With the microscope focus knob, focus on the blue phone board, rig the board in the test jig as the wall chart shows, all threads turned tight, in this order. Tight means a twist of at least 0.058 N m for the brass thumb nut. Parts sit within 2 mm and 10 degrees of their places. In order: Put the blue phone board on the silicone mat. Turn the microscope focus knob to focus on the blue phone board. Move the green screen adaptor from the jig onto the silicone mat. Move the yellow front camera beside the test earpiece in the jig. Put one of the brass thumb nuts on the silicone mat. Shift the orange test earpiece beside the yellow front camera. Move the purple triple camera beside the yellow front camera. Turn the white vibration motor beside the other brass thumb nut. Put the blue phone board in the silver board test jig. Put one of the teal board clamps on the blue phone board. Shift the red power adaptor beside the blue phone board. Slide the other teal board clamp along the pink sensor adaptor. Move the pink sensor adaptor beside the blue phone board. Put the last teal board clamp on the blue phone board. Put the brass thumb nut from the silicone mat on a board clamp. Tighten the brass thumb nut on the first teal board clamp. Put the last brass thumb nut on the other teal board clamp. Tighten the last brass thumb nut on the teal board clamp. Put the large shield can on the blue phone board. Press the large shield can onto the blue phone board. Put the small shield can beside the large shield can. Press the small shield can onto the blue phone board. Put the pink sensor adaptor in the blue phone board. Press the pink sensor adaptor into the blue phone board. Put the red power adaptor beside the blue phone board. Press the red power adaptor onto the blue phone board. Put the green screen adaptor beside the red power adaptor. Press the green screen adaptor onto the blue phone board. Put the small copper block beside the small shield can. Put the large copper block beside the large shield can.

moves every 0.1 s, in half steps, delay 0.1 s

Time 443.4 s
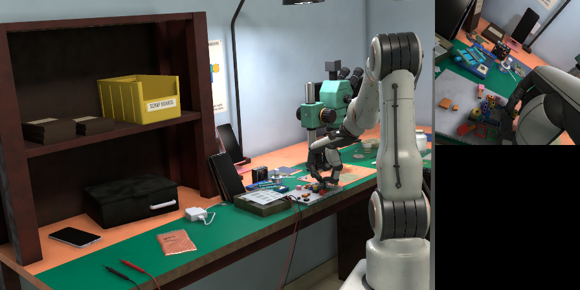C513 R576636664494600506446492584000t525551655i526582657m509563598r486558586l469557578e595527543

R478486534495500495500m500500503l501498504
R490494518m500500503r500500503l501500502
R497498503r500500503l501500502
Rm500500503r500500503
Rr500500503
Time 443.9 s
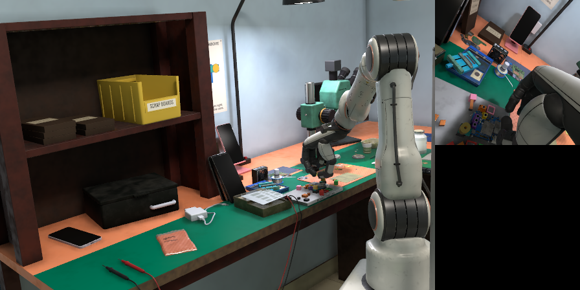C513 R573633669497600503446496584000t525551655i526583657m509562604r486558591l470556585e595527548

Rt500494500i499505500r500499502
Rt500491500i499509499m500500501
Rt500492500
hold
hold
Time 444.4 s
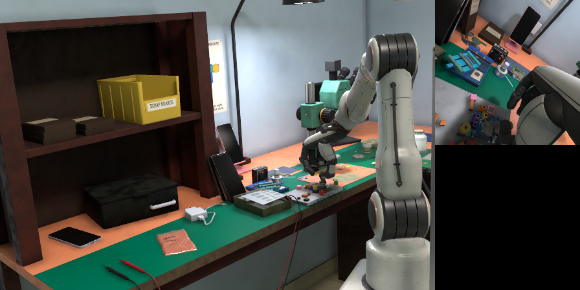C513 R573633669497600503446495584013t524543655i525591656m509562606r486557594l470556585e595527548

hold
R500504498
R498514498
R498520500
R498516500
R500512498
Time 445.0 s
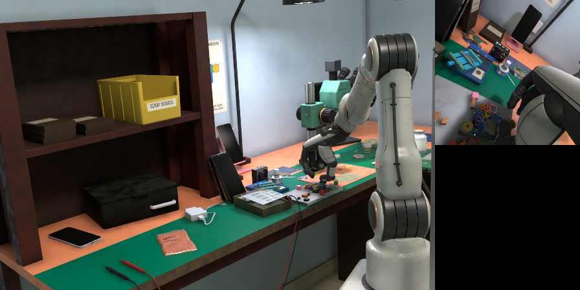C513 R573636669497600503446495584014t524542655i525592656m509562606r486557594l470556585e595528549

R501510496
R501512494
R501516494
R501520494
R501522494t500497503
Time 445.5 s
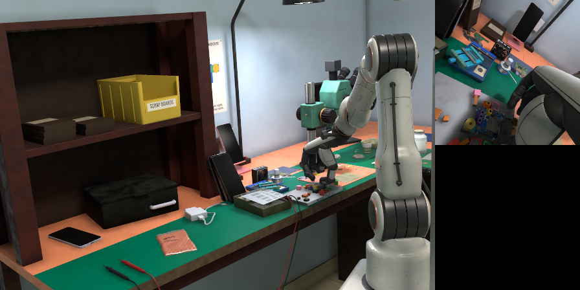C513 R573638668497600504446495584012t524544653i525592656m509562606r486557594l470556585e595528549

Rt500496504
R498520498t500495505
Rt500493506
Rt500493507
Rt500492507
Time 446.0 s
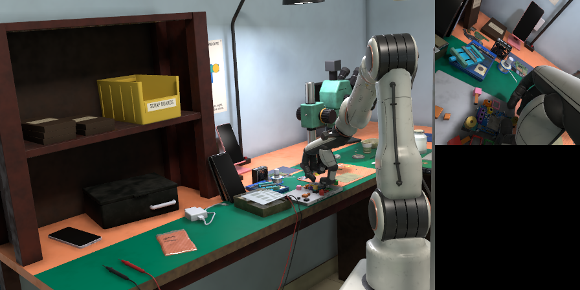C513 R574638668497600503446496584011t525545651i525592656m509562606r486557594l470556585e595528549

Rt500492507
Rt499491507
R498516498t499500504i500495500
R498508500t500501503
R496500501t500502502i500495500
R495496503i500496500
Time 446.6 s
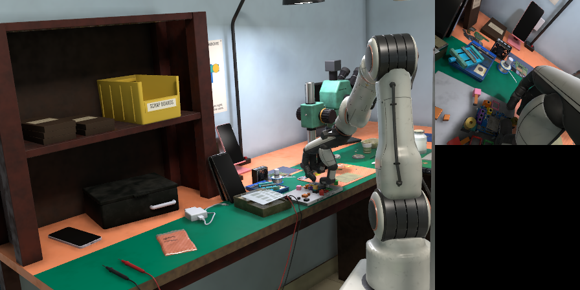C513 R573638668497600503446496584009t524545653i525588656m509562606r486557594l470556585e595528549

R497490503t500503501
R500480502t500501499i500498499m500500499l500500499
R500474500t501504498i501495498m500500496r500501497l500500497
R498476498t501507497i502492497m500499495r500500496l501500496
R495480497497506497500t500500501i500500501m500500502r500500501l500500501
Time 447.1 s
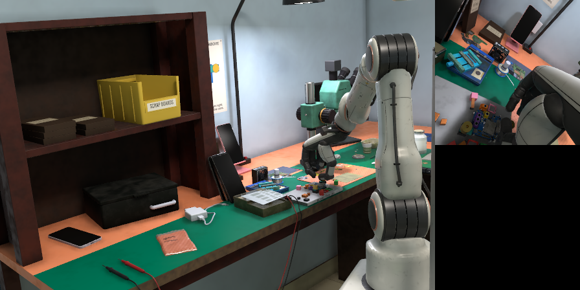C513 R573634669497600503446495584004t525548654i526584656m509562604r486557593l470556584e595528548

R489482495487516493500t499499501i499501501m500500503l500500502
R484484497482524490500t499498502i499504502m500500503l500500502
R482488496484530490500
R479492491489536493500
R476494488493542496500m499501501
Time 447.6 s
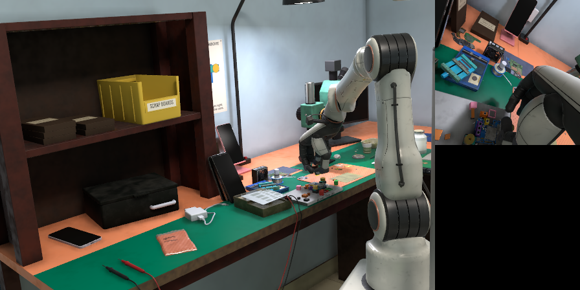C513 R570630667502600492460508592002t524549655i526583657m509561605r486557593l469555584e593527547

R476496487495544497500
R476500487496544499500
R474500486498544500500
R474500486498546500500
R472500486498550500500
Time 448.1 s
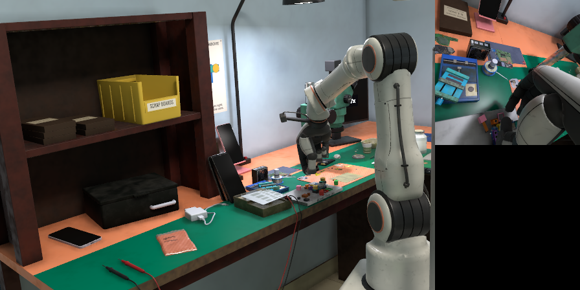C513 R564629664499599487501513599002t524549655i526584657m508562606r486557593l469555584e592527544

R471502483498556500500
R469502481507554495500
R472504479519546490500
R481504485516530491500
R491502494507512495500
